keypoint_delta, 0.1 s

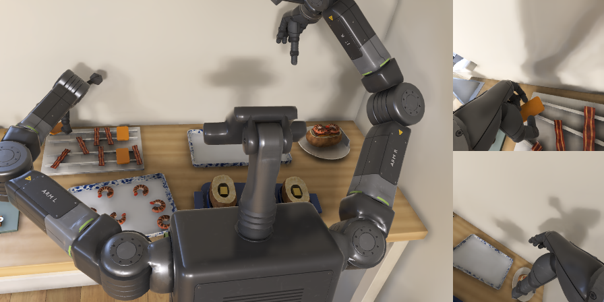R 216 505 1051, 0 100 0, -19 0 98, 96, tips 15 -12 123, 21 106 124, 4 106 125, -13 107 122, -28 104 102. L -406 819 1031, 0 100 1, 84 1 -55, 18, tips 17 -23 107, 17 -69 108, 6 -43 65, -10 -41 58, -21 -41 52. Base. Camera 1732, 7 63 77, 99 -11 0

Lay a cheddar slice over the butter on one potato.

R500500500500500500500500500 L502498499488500508513500492t499497498i500505498m500499499r500500500l500500500 B500500500
